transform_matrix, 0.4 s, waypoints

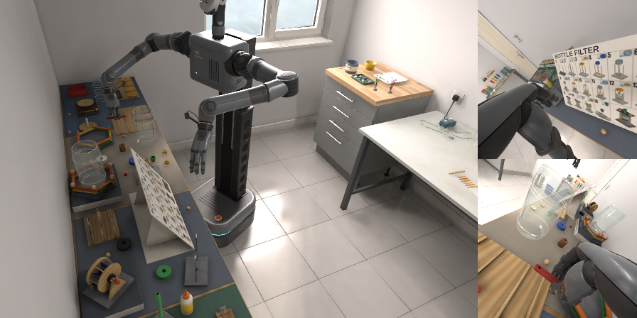R 398 -466 94, 0 -1 -100, 50 86 -1, 4, tips 16 37 123, 24 57 125, 6 57 124, -13 42 57. L 542 341 272, 0 1 -100, -87 -50 0, 96, tips 17 13 122, 29 -106 123, 6 -107 125, -18 -107 121. Base. Camera 1332 1136 1143, -64 -47 -61, -63 78 6
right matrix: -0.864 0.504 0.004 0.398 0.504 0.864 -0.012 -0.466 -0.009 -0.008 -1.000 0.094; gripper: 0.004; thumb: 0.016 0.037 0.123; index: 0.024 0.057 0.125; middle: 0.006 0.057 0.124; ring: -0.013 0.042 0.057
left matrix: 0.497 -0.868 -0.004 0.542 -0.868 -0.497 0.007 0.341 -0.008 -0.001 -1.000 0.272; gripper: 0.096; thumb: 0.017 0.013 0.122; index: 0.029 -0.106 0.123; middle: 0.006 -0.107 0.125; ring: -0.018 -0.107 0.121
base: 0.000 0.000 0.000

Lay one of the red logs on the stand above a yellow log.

right matrix: -0.670 0.742 0.006 0.542 0.742 0.670 -0.007 -0.433 -0.009 0.000 -1.000 0.097; gripper: 0.000; thumb: 0.022 0.071 0.105; index: 0.022 0.037 0.116; middle: 0.006 0.039 0.115; ring: -0.013 0.041 0.057
left matrix: 0.497 -0.868 -0.005 0.543 -0.868 -0.497 0.008 0.341 -0.009 0.000 -1.000 0.271
